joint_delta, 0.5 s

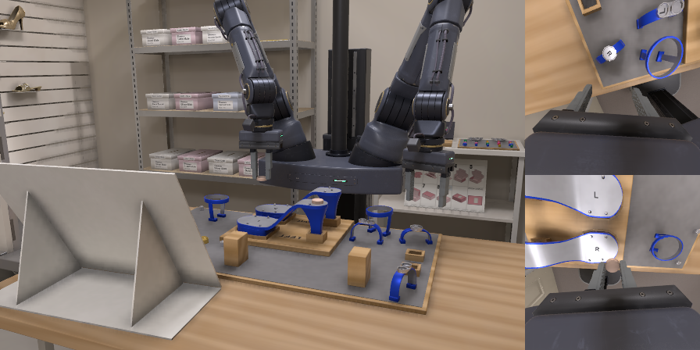R joints -16 30 5 118 -32 44 37, 378 -106 924, 1 0 -100, 15 -99 0, 26. L joints 14 20 -6 124 -31 33 -16, 341 316 886, 0 0 -100, -38 -92 0, 74. Torso joints 530. Base. Camera 1524 409 1199, -89 -40 -22, -40 91 -2

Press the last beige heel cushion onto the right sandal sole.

R323620523351555574695490 L500500500500501500499499 B500500500
